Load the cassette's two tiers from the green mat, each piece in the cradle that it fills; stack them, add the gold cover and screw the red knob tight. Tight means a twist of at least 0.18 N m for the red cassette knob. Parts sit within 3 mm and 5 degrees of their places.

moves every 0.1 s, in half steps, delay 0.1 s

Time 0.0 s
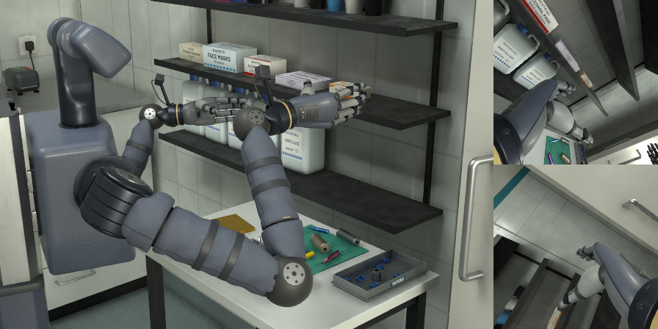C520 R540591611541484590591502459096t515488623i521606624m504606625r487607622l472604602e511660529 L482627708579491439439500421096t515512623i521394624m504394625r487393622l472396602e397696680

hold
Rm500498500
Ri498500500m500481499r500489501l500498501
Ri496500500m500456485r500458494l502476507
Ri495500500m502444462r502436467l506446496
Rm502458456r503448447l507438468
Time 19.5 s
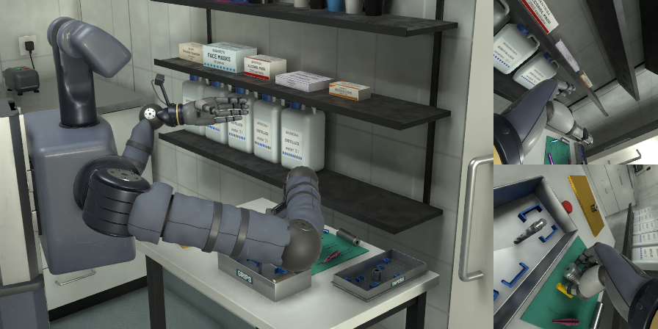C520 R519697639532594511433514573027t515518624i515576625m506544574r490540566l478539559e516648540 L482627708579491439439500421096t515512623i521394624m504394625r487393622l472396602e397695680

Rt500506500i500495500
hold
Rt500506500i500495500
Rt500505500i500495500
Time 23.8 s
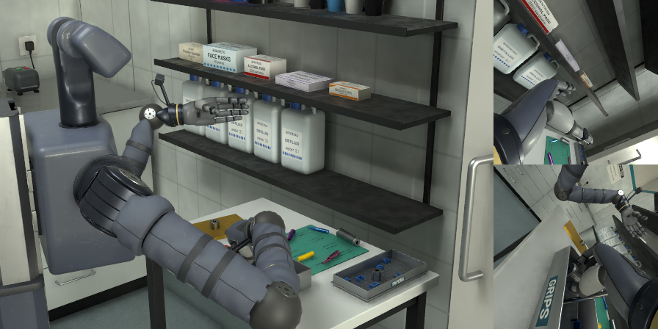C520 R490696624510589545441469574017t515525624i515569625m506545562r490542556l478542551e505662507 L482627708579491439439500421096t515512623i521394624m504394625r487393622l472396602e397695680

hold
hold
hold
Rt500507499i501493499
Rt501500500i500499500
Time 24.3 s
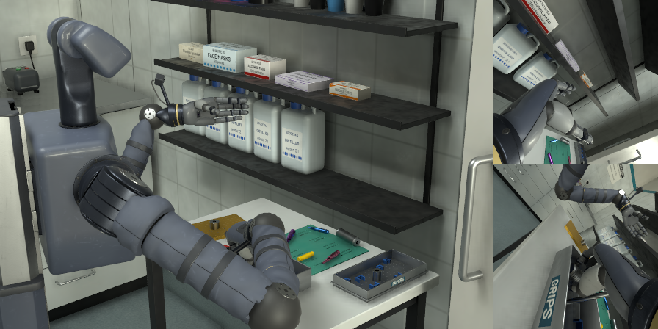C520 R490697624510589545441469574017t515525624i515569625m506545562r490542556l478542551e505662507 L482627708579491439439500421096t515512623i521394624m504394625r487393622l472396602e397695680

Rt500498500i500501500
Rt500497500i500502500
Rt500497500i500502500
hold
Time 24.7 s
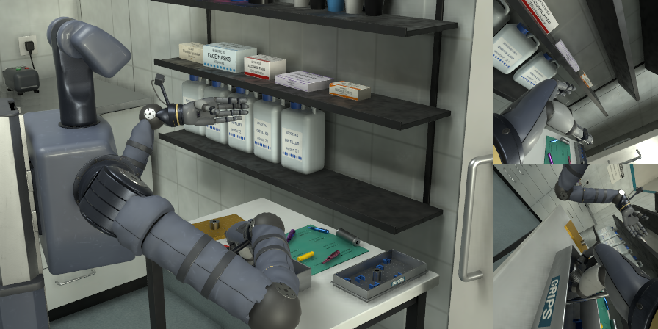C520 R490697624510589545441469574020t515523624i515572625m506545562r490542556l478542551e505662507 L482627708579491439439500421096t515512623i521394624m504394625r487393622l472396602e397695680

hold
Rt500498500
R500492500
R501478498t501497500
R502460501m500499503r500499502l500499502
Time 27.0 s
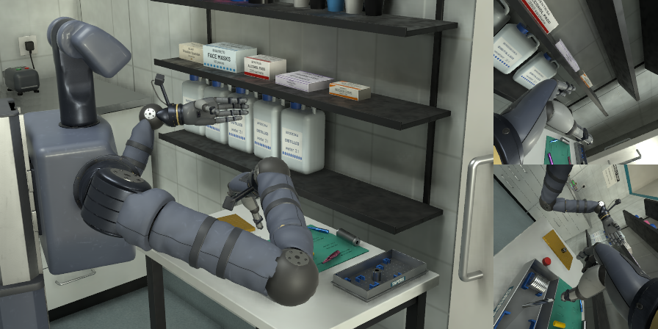C520 R493667624510589544439471574060t515496625i515599625m506544574r490540566l479539559e512648510 L482627708579491439439500421096t515512623i521394624m504394625r487393622l472396602e397695680

hold
hold
hold
R524508505496496500500t500512501i500493501
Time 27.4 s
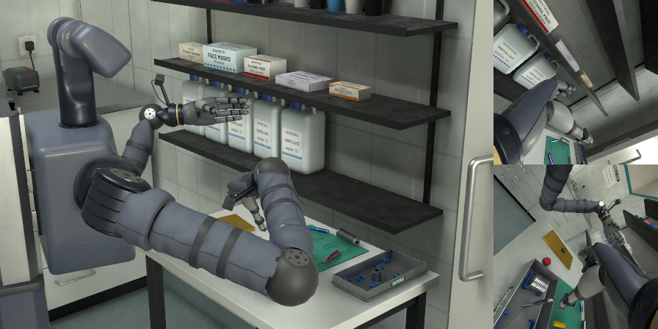C520 R493667624510589544439471574072t515488623i515605624m506544574r490540566l479539559e512648510 L482627708579491439439500421096t515512623i521394624m504394625r487393622l472396602e397695680

R551518512492494499500t500516501i500489502
R570524520488492497500t500514499i500486500
R578526521486490497500t500510494i500487493
R582528520484488496500t500511486i500488488
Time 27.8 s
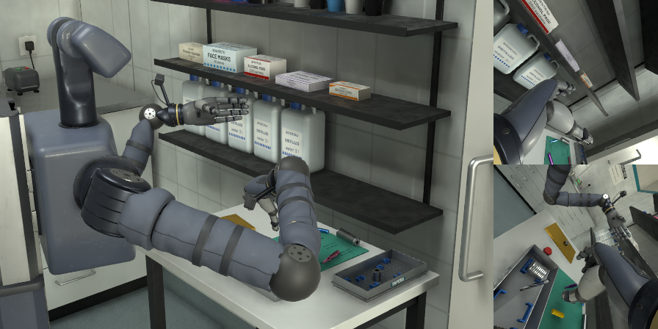C520 R504671627509592538435476573049t515504624i515592625m506544574r490540566l479539559e513649514 L482627708579491439439500421096t515512623i521394624m504394625r487393622l472396602e397696680

R586532522485488494500t500511485i501488484
R588534523485488494500t501510488i502490489e512488565
R588534523485488494500t502512494i502490494e511484569
R586534522485488494500t501508498i501491499e508482572
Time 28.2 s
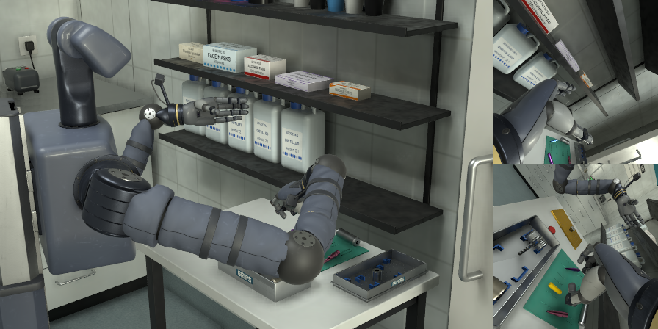C520 R523679631509595529428486568027t516517608i516576608m506544574r490540566l479539559e516648527 L482627708579491439439500421096t515512623i521394624m504394625r487393622l472396602e397695680

R581534520486490492500t501509499i500495499
R570532518488492493500t500506500i500495500
R561530514490492494500t499497500i500499500
R549530511491492494500t500497499i501495499m500500499r500500498l500500499
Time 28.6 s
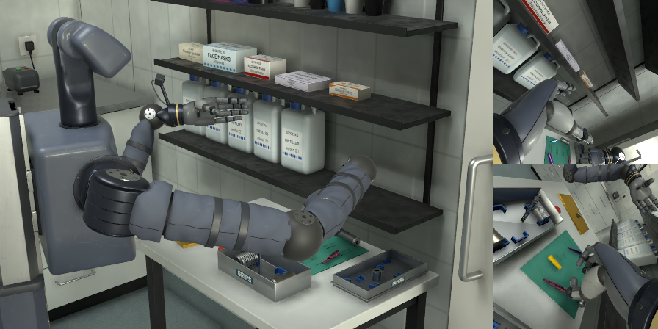C520 R539686635510597520423495563013t517527607i517568608m506544574r490540566l479539559e517644543 L482627708579491439439500421096t515512623i521394624m504394625r487393622l472396602e397696680

R536528508493494495500t501500500i500497500m500500501r501500500l500500501
R519516506t501503500r500500501
Rt500504500m500500501r500500501l500500501
R500500500t500501499i501498499
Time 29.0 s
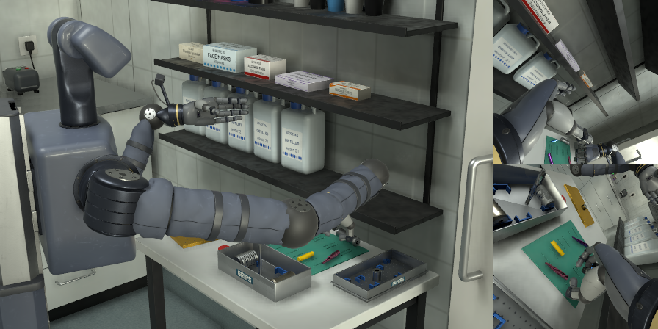C520 R545690636512598517420499560013t517527607i517565608m506544574r490540566l479539560e515643553 L482627708579491439439500421096t515512623i521394624m504394625r487393622l472396602e397696680

Rt500504498i501495498m500500497r500500498l500500498
R501504498t500499500i500499500m499500500r500500499l501500500
R499520497499500497500t500501501i499502501m500500501r500500501
R498538495r500500501
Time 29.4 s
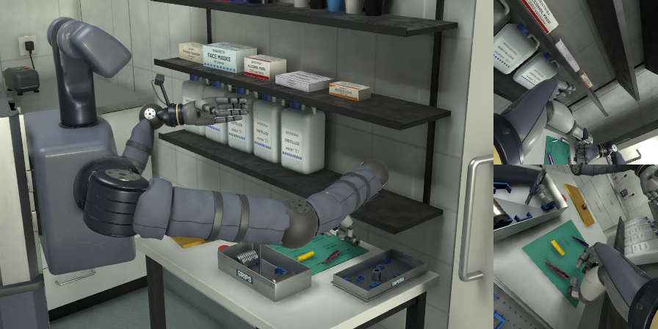C520 R545692636513598517420500560010t517528606i518563607m506544574r490540565l479539560e515644553 L482627708579491439439500421096t515512623i521394624m504394625r487393622l472396602e397696680

R498546495
R497546497
R498538499
R500530500
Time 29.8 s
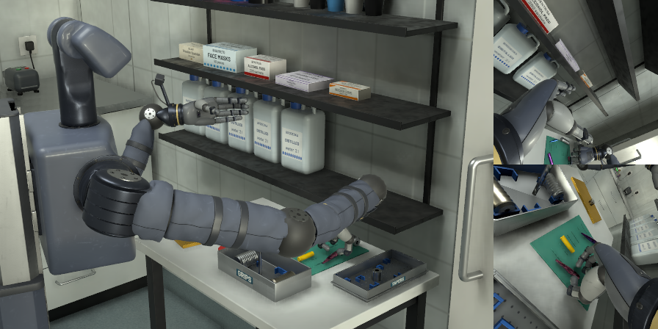C520 R545701635513598516420501560010t517529607i517565608m506544575r490540566l479539560e514648553 L482627708579491439439500421096t515512623i521394624m504394625r487393622l472396602e397696680

R500514500
R500504500
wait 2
Rt500505500i500495501
hold
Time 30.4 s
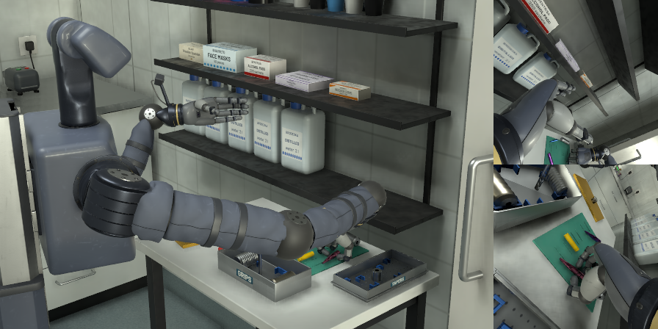C520 R545703635513598517420501560010t517529607i518565607m506544575r490540566l479539560e513649554 L482627708579491439439500421096t515512623i521394624m504394625r487393622l472396602e397696680

R501502498
Rt500502500i501494500
Ri501494500
Rt500501500
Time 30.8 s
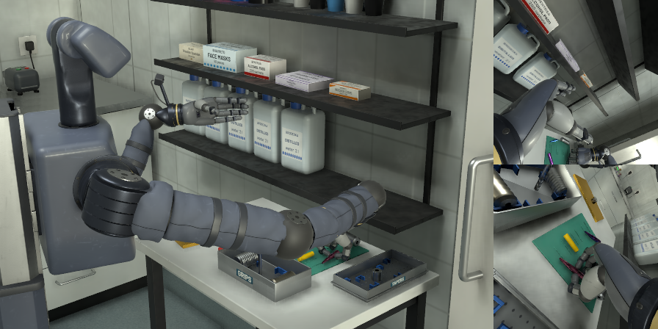C520 R545703635513598517420501560003t517534607i518560608m506544575r490540566l479539560e513649554 L481627708579491439439500421096t515512623i521394624m504394625r487393622l472396602e397696680

Rt500498499i500499499
Rt500501498i500497498m500500498r500500499l500500499
Rt501504497i501495497m500500497r500500497l500500497
Rt501506497m500500497
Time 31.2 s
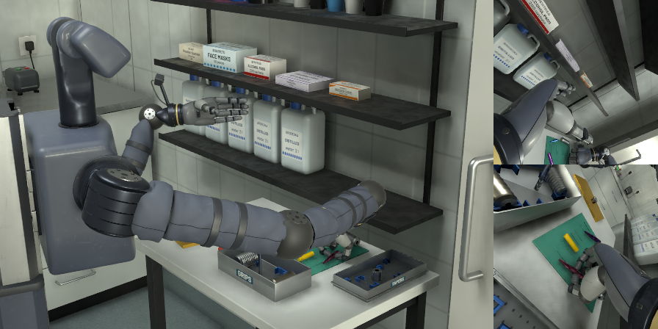C520 R545703635513598516420501560003t517533606i518558608m506544574r490540566l479539560e513649554 L482627708579491439439500421096t515512623i521394624m504394625r487393622l472396602e397696680

R501492498t501506498i501494498m500500497r500500497l501500497
R501476498500502500500m500500497r500500497l501501497e508484490
R502464496501512498500t501504499i501495498m500500497r500500497
R503462488500526494500t500502499i500497498m500500497r500500497l500500498
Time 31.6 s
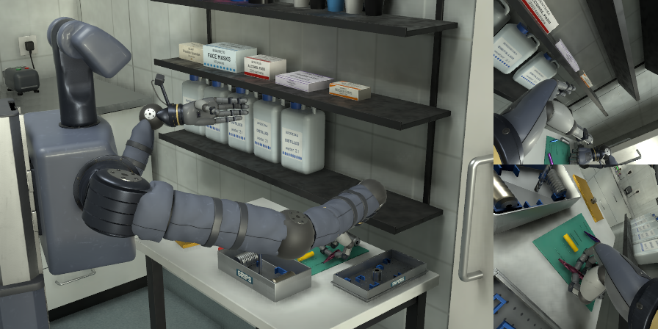C520 R545700635514598516421501562001t518534606i519557608m507544570r490540562l479540556e515647550 L482627708579491439439500421096t515512623i521394624m504394625r487393622l472396602e397696680

R503468476501536492500m500500497r500501498l500500498
R506472468503544493500t500502499m500500497l500501499
R507478462501550492500i501497499m500500499
R509480456500554489500r499501500
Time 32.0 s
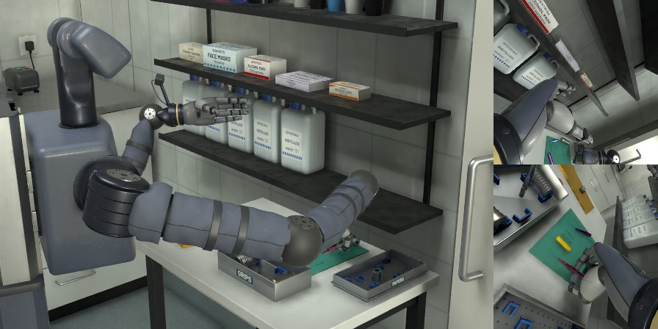C520 R547694630522597512438504579001t518534606i518557608m507544567r490541559l479540554e517646538 L482627708579491439439500421096t515512623i521394624m504394625r487393622l472396602e397696680

R510482454500558489500
R511484453498562488500t500503499i500496498r500501499
R513488451496562490500i500495497m500501499l500500499
R513490451496562490500t500504498m500501498r500501498l500501498
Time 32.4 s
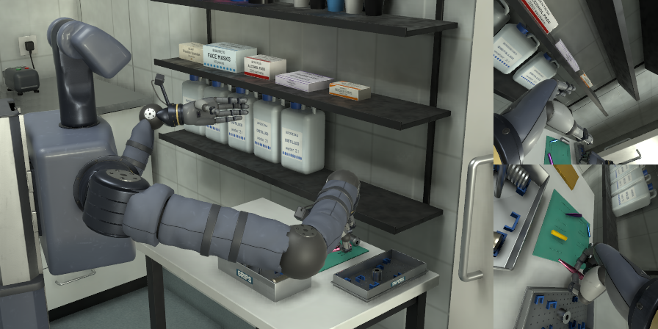C520 R549690618534594497483509598001t518534606i518557608m507544566r490541559l479541554e516642520 L482627708579491439439500421096t515512623i521394624m504394625r487393622l472396602e397696680

R515494452493562491500t500505498i501494497m500500497e498486478
R515494452493562491500m500500498r499501498e500486489
R515496452492562493500l500500499
R515502452490562494500t501506498i501493497m500501499
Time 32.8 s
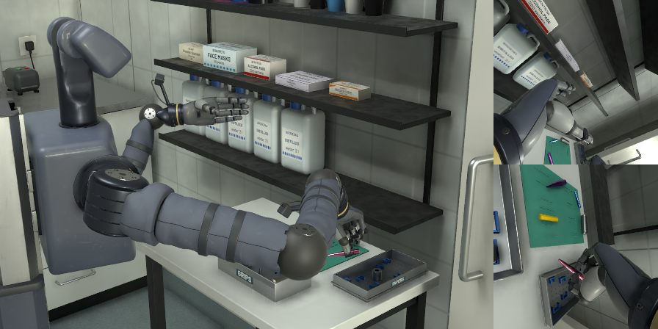C520 R552689609535591480523513597001t517534606i518556608m507544564r490542557l478542552e516640517 L482627708579491439439500421096t515512623i521394624m504394625r487393622l472396602e397695680

R516506455490560494500i501493496
R514508460489554495500
R512514464490548498500
R512520470490544498500
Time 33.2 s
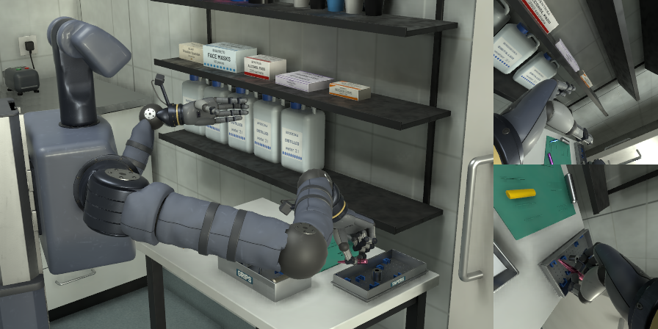C520 R555689598526588460562517577001t518534606i518556608m507545563r490543556l478542551e516640519 L482627708579491439439500421096t515512623i521394624m504394625r487393622l472396602e397695680

R508526480492534499500i501494497r500501499
R505530489494520500500t500505498i501495497
R502526496498508499500t500503499i501497498m500499501r500500501
Rm500499502r500499502l501499501
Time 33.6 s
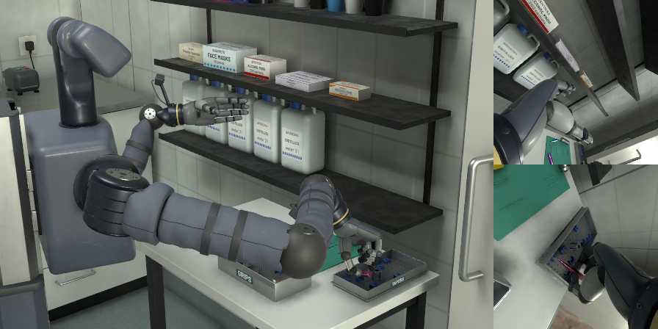C520 R557695593515585450579520558001t518534606i518556608m507545563r490543556l478542551e517643523 L482627708579491439439500421096t515512623i521394624m504394625r487393622l472396602e397695680

R500502500m500499503l501499502
R500500500498500499500r500499502
hold
R500498500500500500500
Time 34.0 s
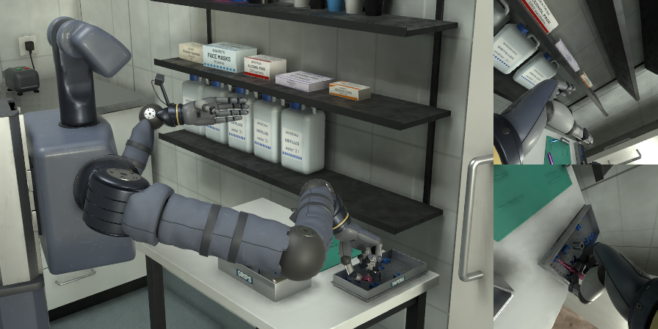C520 R557696593515585450580520557001t517534606i519557608m507544566r490542558l479541553e516644524 L482627708579491439439500421096t515512623i521394624m504394625r487393622l472396602e397695680

R500498500
hold
R500502500502506501500e501496503
R502506501504510502500e501498503
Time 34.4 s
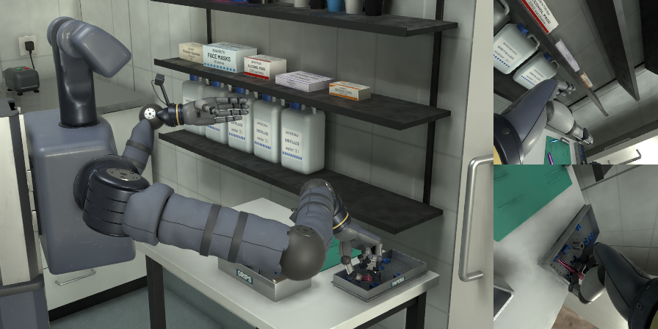C520 R557696593515585450580520557001t517534606i519557608m507544566r490542559l479541553e516644524 L482627708579491439439500421096t515512623i521394624m504394625r487393622l472396602e397695680

R501508503504508502500
R499510502
R497508503
R497508503
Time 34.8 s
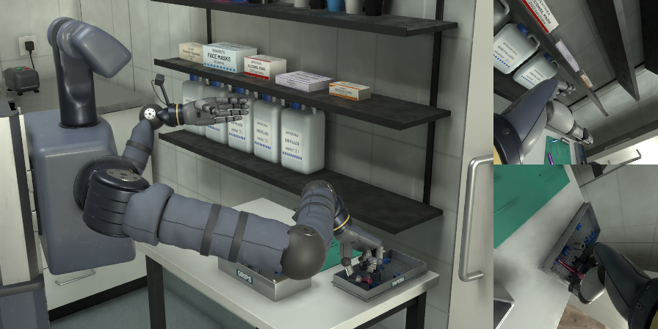C520 R557698593512586451582519553001t517534606i519557608m507544566r490542559l479541553e517644524 L482627708579491439439500421096t515512623i521394624m504394625r487393622l472396602e397696680

R499506502
hold
hold
hold
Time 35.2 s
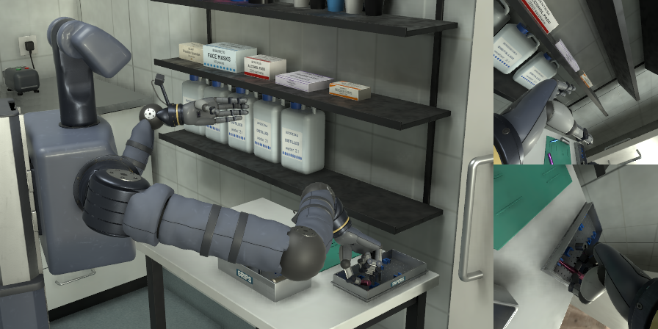C520 R557699594512586451582519553001t517534606i519557608m507544566r490542559l479541553e516645525 L482627708579491439439500421096t515512623i521394624m504394625r487393622l472396602e397696680

Rt500501500i500498499
Rt500499500i500499500
Rt500498500i500502500
Rt500497501i500503500
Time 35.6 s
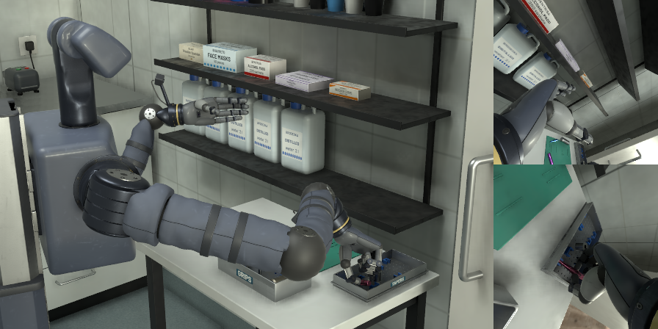C520 R557699594512586451582519553003t517533606i519557609m507544566r490542559l479541553e516645525 L482627708579491439439500421096t515512623i521394624m504394625r487393622l472396602e397696680

Rt500497500
Rt500498500
R498492499
R498476499
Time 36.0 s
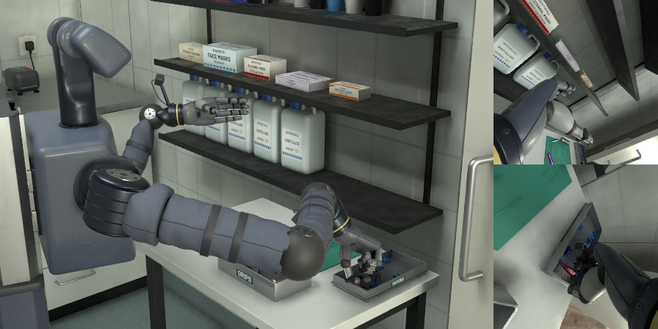C520 R557699594512586451582519553006t517531606i519560609m507544566r490542559l479541553e516645525 L482627708579491439439500421096t515512623i521394624m504394625r487393622l472396602e397696680

R497462503503492499500t501500500i500502499m500500502r500500502l500500502
R492462514504480500500t500502500m500499505
R484470524507470503500t500502500m500500506
R481478531509462504500i499500500m500500505r500500502l500500502
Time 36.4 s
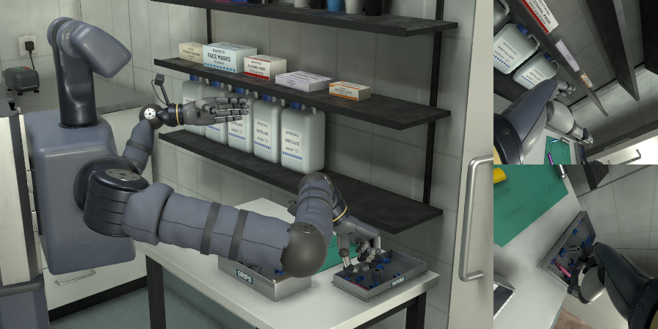C520 R555692596516587454577518562006t517532606i519561608m507543569r490542561l478540555e517642523 L482627708579491439439500421096t515512623i521394624m504394625r487393622l472396602e397696680

R477484540511454505500m500500504
R472488547512448507500r500500502e499494487
R472490549511446509500r500500502l500500502e499494487
R471490551513442510500r500500502e499496491
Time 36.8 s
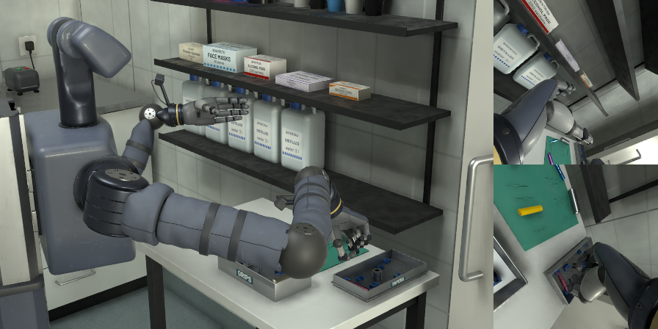C520 R550689605526591469550515585005t517533606i518561608m507543574r490542563l478540556e517641520 L482627708579491439439500421096t515512623i521394624m504394625r487393622l472396602e397696680

R469494554513440512500r500500502
R471496555510440513500
R473496556509440515500r500499501l501499501
R473498556509440515500r500499501
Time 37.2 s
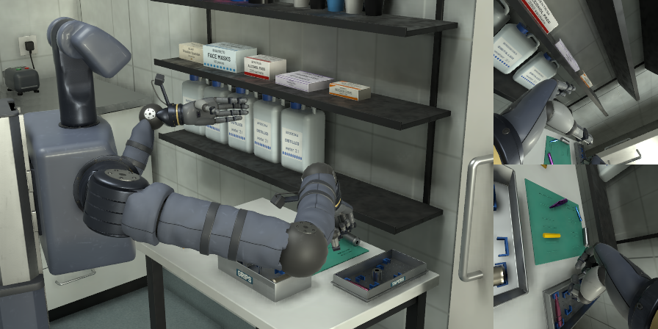C520 R544688618528595488507510599004t517533606i518561608m507543574r490542565l478540558e517641521 L482627708579491439439500421096t515512623i521394624m504394625r487393622l472396602e397696680

R473500556507442516500
R474502554505444515500r500499501l500499501
R475504550503446514500
R477506547501450513500
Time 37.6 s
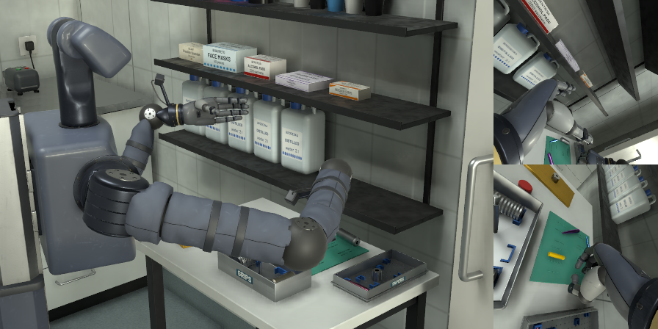C520 R538688630519598503465504593004t517533606i518561608m507543574r490540566l478539559e517643531 L482627708579491439439500421096t515512623i521394624m504394625r487393622l472396602e397696680

R481508542500456511500
R484514534499462508500
R488514523500472506500
R495506511498486504500
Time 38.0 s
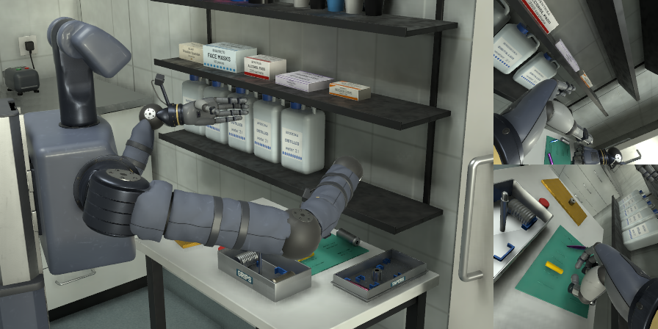C520 R534690639509599507437500578004t517533606i518561608m507543574r490540566l478539560e516645546 L482627708579491439439500421096t515512623i521394624m504394625r487393622l472396602e397696680

hold
hold
hold
R496520494t500496500i499503500
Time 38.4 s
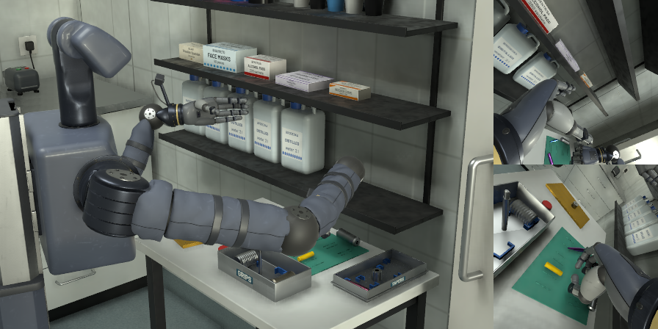C520 R534690640508599507435500576004t517533606i518561608m507543574r490540566l478539560e516645550 L482627708579491439439500421096t515512623i521394624m504394625r487393622l472396602e397696680

R491540490
R491548490e495520485
R496546494501502498500i500501500e497516492
R499538497
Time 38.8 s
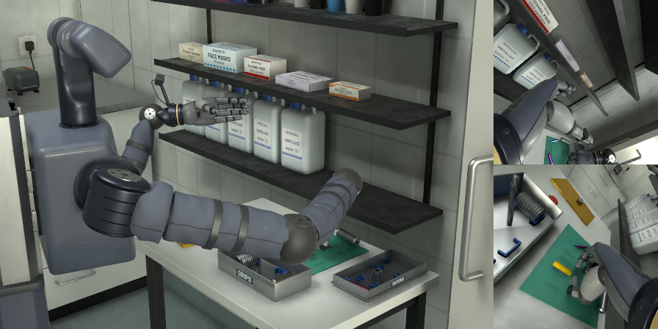C520 R532698638508599506435500576009t517529606i517564608m507543574r490540566l478539560e515649548 L482627708579491439439500421096t515512623i521394624m504394625r487393622l472396602e397696680

R498530499500500500500
R500516500
hold
R500502500
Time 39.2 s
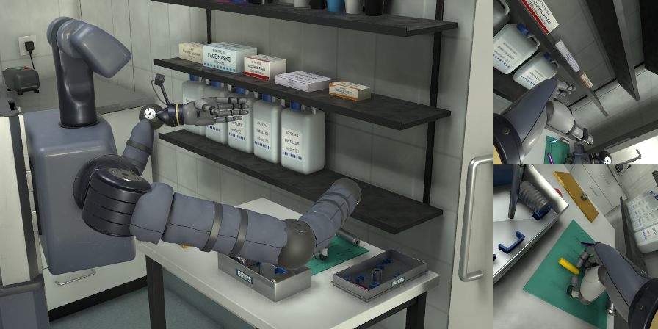C520 R532703638508599507435501576010t517529606i518564608m507543574r490540566l478539560e514651547 L482627708579491439439500421096t515512623i521394624m504394625r487393622l472396602e397695680

hold
Rt500504501i500496500
Ri500495500
hold
Rt500504500i500495500
Ri500495500
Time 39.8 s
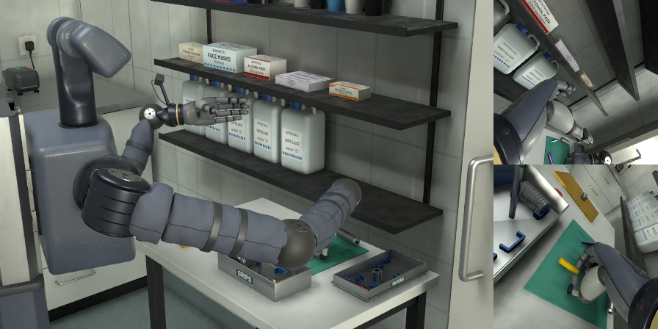C520 R533703637509599506435501576006t517531607i518560608m507543574r490540566l478539560e514651547 L482627708579491439439500421096t515512623i521394624m504394625r487393622l472396602e397695680

Ri500495500
Ri500499500
Rt501501499i501498498r500500499
Rt501503498i501496497m500500497r500500497l501501498
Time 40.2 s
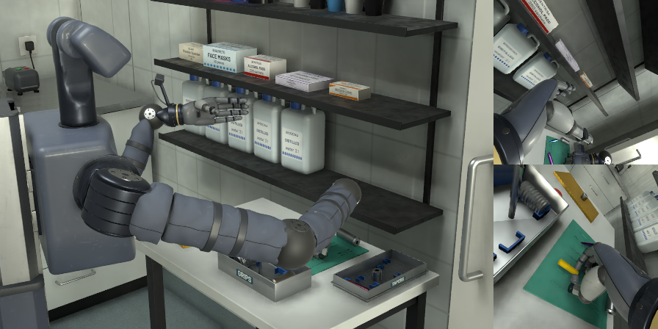C520 R532703638509599506435501576002t517533606i518557609m507543574r490540566l478539560e514651547 L482627708579491439439500421096t515512623i521394624m504394625r487393622l472396602e397695680

Rt501505497i501494496l501501497
R497500501m500500497r500500497
R498484499t500505499i501494498m500500497r500500497l501501497
R502468496500506500500m500500497r500500497
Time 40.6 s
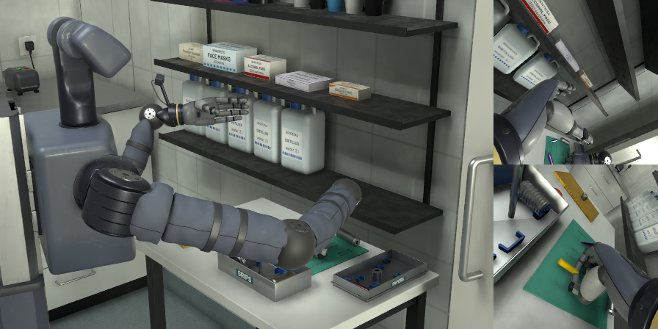C520 R532704638508599506435501576000t518535605i519556607m507543571r490540563l479539557e514651547 L482627708579491439439500421096t515512623i521394624m504394625r487393622l472396602e397695680

R511460489503518499500m500500497r500500497l500500498
R518462477503530499500t501505498i501494497m500500497r500500497l500500498
R525470465503540499500
R532476459503548497500m500500497r500501497l500501498
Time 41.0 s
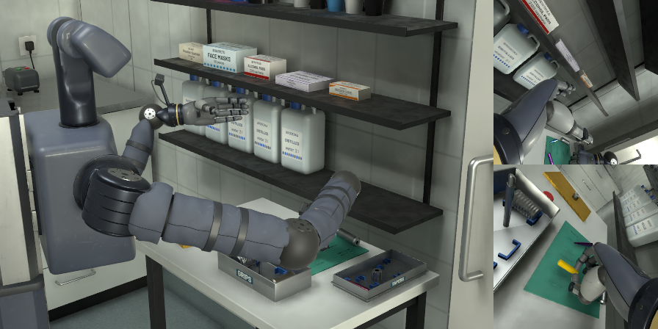C520 R534696635510599506445500583000t517534606i519556608m507544568r490540560l479540554e516649541 L482627709579491439439500421096t515512623i521394624m504394625r487393622l472396602e397695680

R537482452503552497500e504484426
R541484447503556497500m500500497l500501498e501478423
R542486444504560495500e497482428
R542490444504562495500m500501498r500501499l500501499
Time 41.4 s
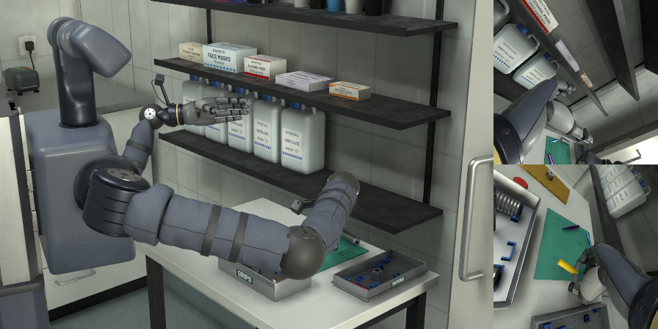C520 R542692625514599504480499598000t518534606i519556608m507544565r490541557l478541552e516645526 L482627708579491439439500421096t515512623i521394624m504394625r487393622l472396602e397696680

R544494444502562494500
R544498444502562496500
R544500444500562496500r499502499
R543504446500560494500
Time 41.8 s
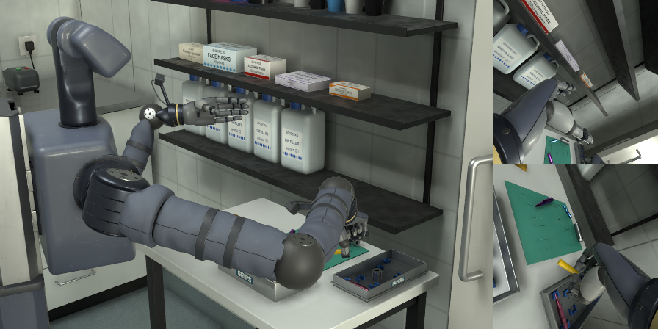C520 R552690613518598498526497597001t518534606i519556608m507545563r490542556l478542551e515644514 L482627708579491439439500421096t515512623i521394624m504394625r487393622l472396602e397695680

R540506449500556494500
R536510454500552496500
R533518462497546497500
R525526471497538497500
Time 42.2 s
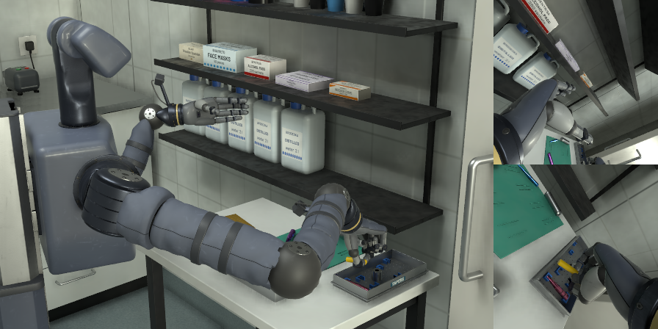C520 R560692601520598491563495578001t518534606i519556608m507545563r490543556l478542551e513645510 L482627708579491439439500421096t515512623i521394624m504394625r487393622l472396602e397695680

R513532484499524497500
R505530493498512499500
R501518498
R500508500
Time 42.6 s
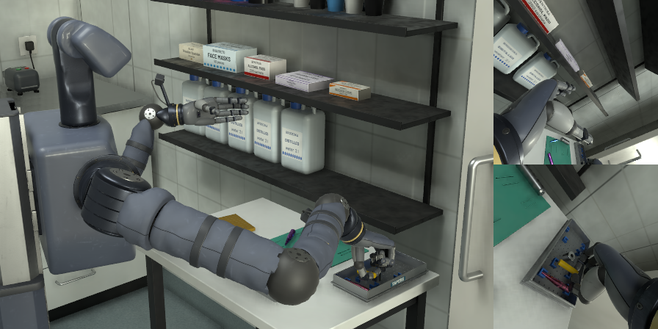C520 R564698597519597485577495564001t518534606i519556608m507545563r490543556l478542551e512649511 L482627708579491439439500421096t515512623i521394624m504394625r487393622l472396602e397695680

R500500500501500498500
hold
hold
R502504501501500503500
